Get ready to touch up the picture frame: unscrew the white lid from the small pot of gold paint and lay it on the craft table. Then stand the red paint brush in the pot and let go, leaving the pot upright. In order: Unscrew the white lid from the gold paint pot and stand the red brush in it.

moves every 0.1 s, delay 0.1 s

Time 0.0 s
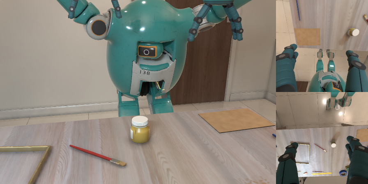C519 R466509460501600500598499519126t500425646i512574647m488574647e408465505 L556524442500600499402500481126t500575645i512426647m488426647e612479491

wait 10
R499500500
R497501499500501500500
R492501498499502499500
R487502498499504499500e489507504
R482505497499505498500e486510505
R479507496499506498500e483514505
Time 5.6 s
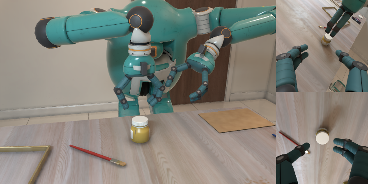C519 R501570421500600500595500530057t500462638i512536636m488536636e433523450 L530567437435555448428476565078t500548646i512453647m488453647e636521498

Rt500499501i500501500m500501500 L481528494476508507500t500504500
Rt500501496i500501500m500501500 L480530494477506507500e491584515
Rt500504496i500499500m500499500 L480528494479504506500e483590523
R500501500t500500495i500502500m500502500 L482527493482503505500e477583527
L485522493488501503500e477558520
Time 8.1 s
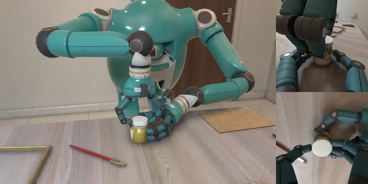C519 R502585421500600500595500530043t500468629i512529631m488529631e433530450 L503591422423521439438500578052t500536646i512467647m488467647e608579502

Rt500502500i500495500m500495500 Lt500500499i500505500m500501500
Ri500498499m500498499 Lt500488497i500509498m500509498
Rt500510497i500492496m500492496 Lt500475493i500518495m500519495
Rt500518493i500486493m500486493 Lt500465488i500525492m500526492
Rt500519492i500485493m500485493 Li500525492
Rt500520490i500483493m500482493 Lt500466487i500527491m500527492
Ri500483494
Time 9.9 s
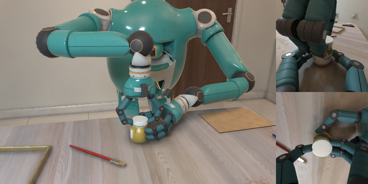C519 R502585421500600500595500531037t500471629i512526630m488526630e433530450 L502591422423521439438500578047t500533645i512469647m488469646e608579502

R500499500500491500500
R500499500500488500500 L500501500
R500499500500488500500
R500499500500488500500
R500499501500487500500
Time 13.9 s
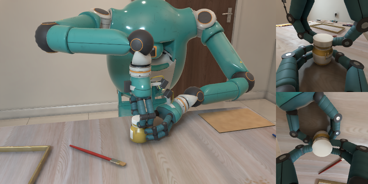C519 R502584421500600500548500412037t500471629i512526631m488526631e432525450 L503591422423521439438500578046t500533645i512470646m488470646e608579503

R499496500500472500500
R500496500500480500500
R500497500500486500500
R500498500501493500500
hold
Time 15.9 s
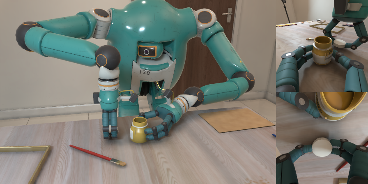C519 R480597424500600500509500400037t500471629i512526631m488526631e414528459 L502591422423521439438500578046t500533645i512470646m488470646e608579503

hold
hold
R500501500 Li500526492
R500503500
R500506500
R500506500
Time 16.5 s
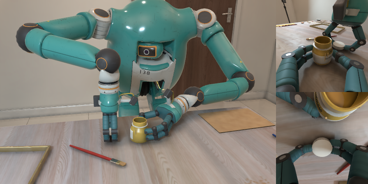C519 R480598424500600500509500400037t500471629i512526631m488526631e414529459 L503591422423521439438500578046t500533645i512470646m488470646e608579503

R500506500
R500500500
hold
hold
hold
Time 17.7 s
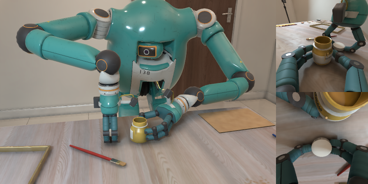C519 R480599424500600500509500400041t500469630i512526631m488527631e414529459 L503591422423521439438500578046t500533645i512470646m488470646e608579503

Rt500496502i500506501m500506501
Ri500506501m500506501
Rt500499501i500506501m500506501
R500500500t500496504i500508505m500508505
R500499500i500507506m500507506
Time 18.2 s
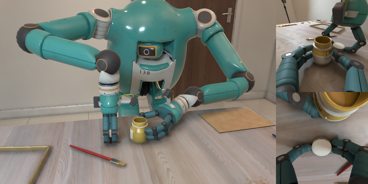C519 R480598424500600500509500400050t500466631i512533631m488533631e414529459 L503591422423521439438500578046t500533645i512470646m488470646e608579503

R500497500t500493507i500508508m500508508
R499496500t500496504i500507507m500507507
R498493498500502500500t500499502i500506505
R497487495500507500500t500502500m500503503
R495483493500516500500i500498499m500498499
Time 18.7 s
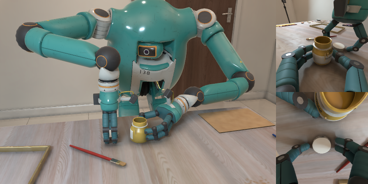C519 R479595424500600500507500400066t500460637i512543641m488543640e413527459 L502591422423521439438500578046t500533645i512470646m488470646e608579503

R494486491500528500500i500495498m500495498
R494491491501537500500t500505495i500490490m500490490
R494493490501542501500t500511492i500486491m500486491
R494495490500543501500t500509493i500488493m500488493
R494496490500544500500t500506496i500489497m500489497
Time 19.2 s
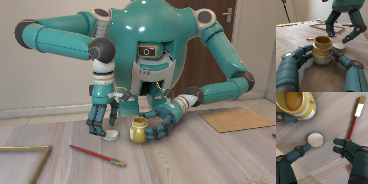C519 R476589419500600500449500414045t500469632i512531632m488531632e413525459 L503591422423521439438500578046t500533645i512470646m488470646e608579503

R494497490500543500500i500489499m500489499
R494497490500543501500t500502500i500495500m500495500e500496500
R494497491500544501500t500503500i500495500m500495500
R494497491499544500500t500504500i500497500m500497500
R494498491499543500500t500507500i500497500
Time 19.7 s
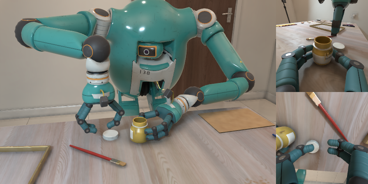C519 R473587414500600501402500478029t500474629i512520631m488520631e413524459 L503591422423521439438500578046t500533645i512470646m488470646e608579503

R494499491500543500500t500505500
R495499491500543500500t500505500
R495499491500544500500t500499500i500499500m500499500
R494499491500544501500t500502499i500496499m500496499
R494500492500544501500t500500499i500499500m500499500
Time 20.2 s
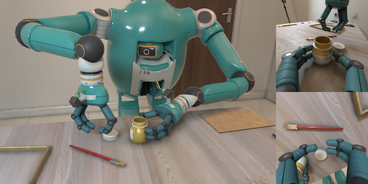C519 R470586409500600500417500556021t500479629i512518631m488518631e414525459 L503591422423521439438500578046t500533645i512470646m488470646e608579503

R495501492500543500500t500504499i500497499m500498499e501497499
R495501493500543500500t500502501i500502501m500502501
R495500492500544500500t500501501i500502500
R496502493500544500500
R496503494500543501500i500501500m500501500
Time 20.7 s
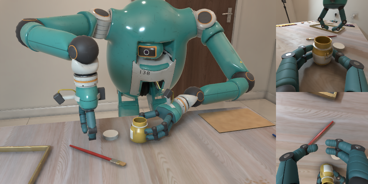C519 R467587405500600501484499599018t500482629i512517631m488517631e415525458 L503591422423521439438500578046t500533645i512470646m488470646e608579502

R497503495500540501500
R498503497499535500500
R499503498499527500500
R499502499500518500500
R500501500500508500500
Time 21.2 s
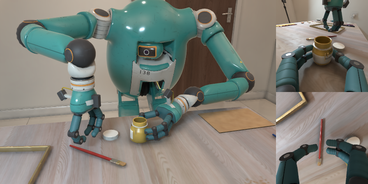C519 R466588403500600500545500589019t500482629i512518630m488518631e415526458 L503591422423521439438500578046t500533645i512470646m488470646e608579502

R500500500500502500500
hold
hold
R504507497500500500500
R507514494
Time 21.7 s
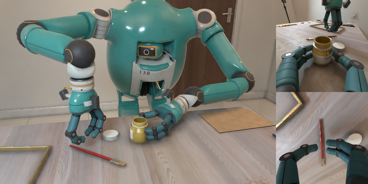C519 R466588402500600500549500587019t500482629i512518630m488518631e416526458 L503591422423521439438500578046t500533645i512470646m488470646e608579503

R506520494500501500500
R503521497
R501518499
R500513500
hold
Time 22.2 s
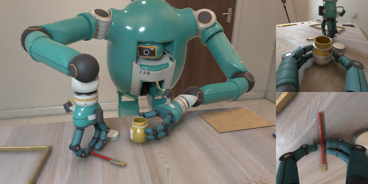C519 R468598400500600500550500587019t500481629i512518630m488518631e419531456 L503591422423521439438500578046t500533645i512470646m488470646e608579503

R500502500
hold
hold
Rt500505500i500495500m500495500
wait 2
Rt500503500i500495500m500495500
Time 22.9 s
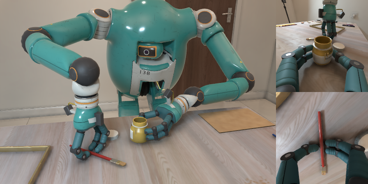C519 R468599401500600500550500587011t500485629i512514630m488514630e419531456 L503591422423521439438500578046t500533645i512470646m488470646e608579502

Rt500503500i500495500m500495500
hold
Rt500501500i500495500m500495500
Ri500500499m500500499
Rt500502498i500499499m500499499
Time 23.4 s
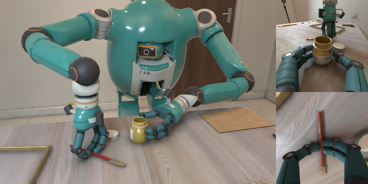C519 R468599401500600500550500587005t500487629i512509631m488509631e419531456 L503591422423521439438500578046t500533645i512470646m488470646e608579502

hold
Rt500503498i500497499m500497499
hold
Rt500502499
hold
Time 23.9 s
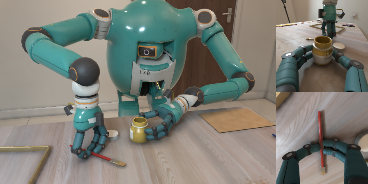C519 R468599401500600500550500587004t500488628i512509630m488509630e419531456 L503591422423521439438500578046t500533645i512470646m488470646e608579502

hold
R500498500
R500494500500499500500
R500489500499496499500
R501485500498493497500t500503499
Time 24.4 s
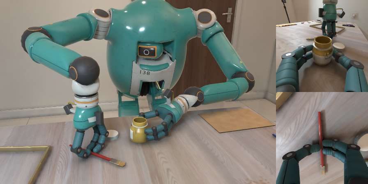C519 R468597401500600500549500587003t500488628i512508630m488508630e418530457 L503591422423521439438500578046t500533645i512470646m488470646e608579502

R503482501497488495500
R504480501496483494500
R505478502494478493500
R506476503492475492500
R507475504491473492500
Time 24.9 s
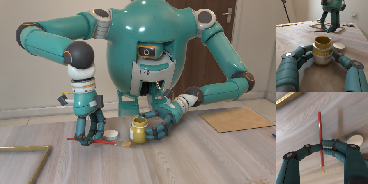C519 R470587401512599493521504598003t500489629i512508630m488508630e411526461 L503591422423521439438500578046t500533645i512470646m488470646e608579503

R508476504490472493500
R510478504488472493500
R511479505487472493500
R510479505486473494500
R511480505485474495500
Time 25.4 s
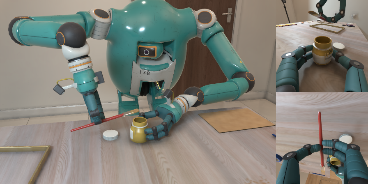C519 R476574403530594483472526592003t500489629i512508630m488508630e404522467 L503591422423521439438500578046t500533645i512470646m488470646e608579503

R512482505483474496500
R512484505482475496500
R512484505482475496500e491494510
R513484505481475497500
R513485505480477498500
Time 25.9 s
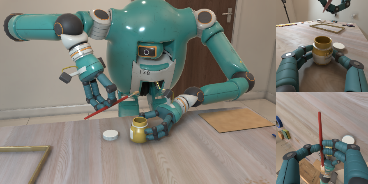C519 R483564406548583472438554557003t500489629i512508630m488508630e398520472 L503591422423521439438500578046t500533645i512470646m488470646e608579503

R513488506480478498500
R513487506478478499500
R514488506477478499500
R515489506476479499500
R515490506476481500500
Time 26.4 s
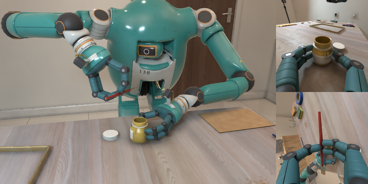C519 R490557409563569464427568503003t500489629i512508630m488508630e394520477 L503591422423521439438500578046t500533645i512470646m488470646e608579503

R515491506475482501500
R515492506474483501500
R515493506474484501500
R515493505473485501500e499502502
R515495506472486502500
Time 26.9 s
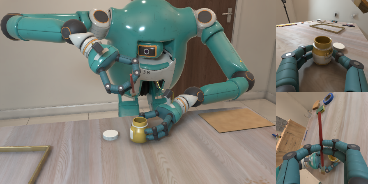C519 R499552412574551457433554449003t500489629i512508630m488508630e393521479 L503591422423521439438500578046t500533645i512470646m488470646e608579503

R514496506472487502500
R514497506474489502500
R513498505475491502500
R511499504478493502500
R509500503482494502500
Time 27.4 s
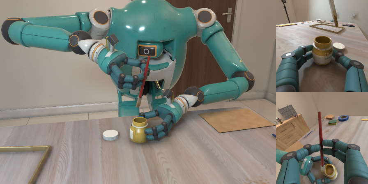C519 R506550415582532453446518418003t500489629i512508630m488508630e393528479 L503591422423521439438500578046t500533645i512470646m488470646e608579503

R508502503486496501500
R507503502490497501500
hold
R501500500498500500500
hold
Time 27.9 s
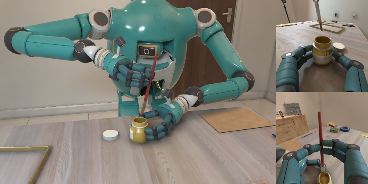C519 R509550416584524452450500413003t500489629i512508630m488508630e394534479 L503591422423521439438500578046t500533645i512470646m488470646e608579503

Li500527491m500525493
R500500500
hold
R500501500
hold
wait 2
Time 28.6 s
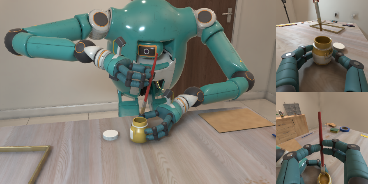C519 R509550416584524452450500413003t500489629i512508630m488508630e394534479 L503591422423521439438500578046t500533645i512470646m488470646e608579503

R498511501501500501500
R496522501502500503500
R496527501502500504500
R498528500503500505500
R500529500504500506500
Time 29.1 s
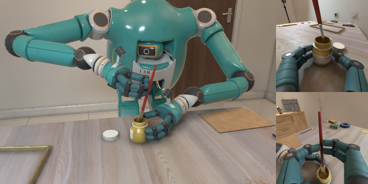C519 R508561416583530453450500413003t500489629i512508630m488508630e394537479 L503591422423521439438500578046t500533645i512470646m488469646e608579503

R501527499504500507500 Li500526492m500526492
R501523499504500507500
R501517499503500505500
R501509500
Re501497497
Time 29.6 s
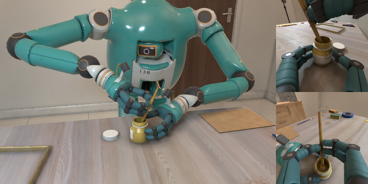C519 R509572416579540455450500413003t500489629i512508630m488508630e396538477 L503591422423521439438500578046t500533645i512470646m488470646e608579503

R500500500500500501500
hold
hold
Rt500502500 Lt500474492i500520495m500520495
Rt500501500i500499500m500499500 Lt500491498i500507499m500507499
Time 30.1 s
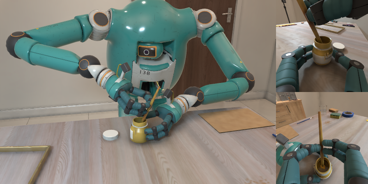C519 R509572416579541455450500413003t500489629i512508630m488508630e396537476 L503591422423521439438500578046t500533645i512470646m488469646e608579503

Rt500499500i500501500m500501500 Lt500501500i500499500m500499500
Rt500498500i500502500m500502500 Lt500502500i500498500m500498500
Rt500496500i500504500m500504500 Lt500503500i500497500m500497500
Rt500494500i500507500m500507500 Lt500503500i500496500m500496500
Rt500491500i500511500m500511500 Lt500510500i500489500m500490500
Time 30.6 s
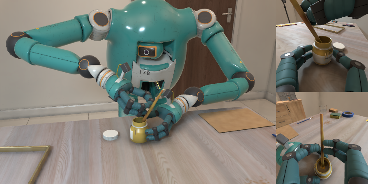C519 R509572416579541455450500413010t500485629i512512630m488512630e396537476 L503591422423521439438500578054t500537645i512466647m488466646e608579503

Lt500508500
Lt500505500i500493500
hold
hold
hold
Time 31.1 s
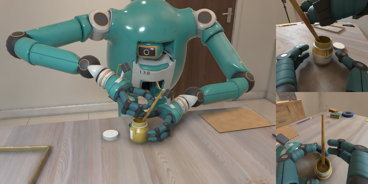C519 R509572416579541455450500413026t500478629i512521630m488521630e396537476 L503591422423521439438500578070t500544645i512457647m488458646e608579503

hold
Re500510503
Re500520506
R500501500e502526507
Re503528508
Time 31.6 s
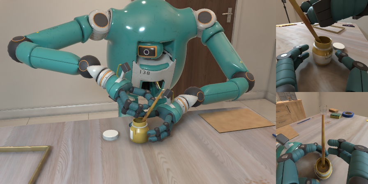C519 R509572416579541455450500413026t500478629i512521630m488521630e396544478 L502591422423521439438500578070t500544645i512457647m488457646e608579503

Re505530509
Re507533510
Re509535510
R499500500t500497500i500503500m500503500e511534510 L501500501t500503501i500497500m500497501
R493494504t500489501i500511501m500511501e501516511 L508496506t500510501i500490500m500490501
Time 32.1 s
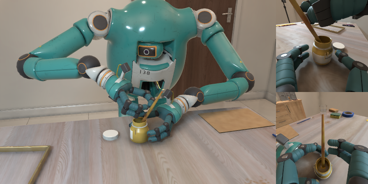C519 R508572416579541455450500413027t500477629i512521630m488521630e400561483 L503591422423521439438500578071t500544645i512457647m488457647e608579503

R485488509t500489502i500512502m500512502e488495512 L516493513t500510500i500490500m500490500e514503515
R476481515 L525488520e521506524
R469477518t500496501 L530483525e527501526
R468476519 L531480525t500501500e531492523
R471477517 L528479523e530487519
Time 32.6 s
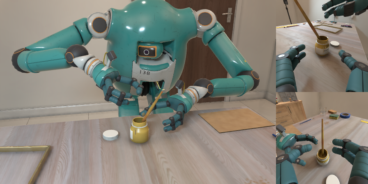C519 R495562424579541454450500413050t500466631i512533632m488533632e388550493 L516584433424521439438500578090t500554645i512447647m488447647e620579514

R477482514 L523482518e524488515
R483486511 L517486513
R491492506 L509493507
hold
L500500500
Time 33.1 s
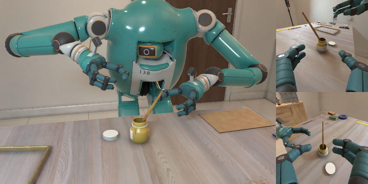C519 R487556428579541454450500413050t500466631i512533632m488533632e382541501 L524578439424521439438500578090t500554645i512447647m488447647e628575519

hold
hold
R499500500
hold
hold
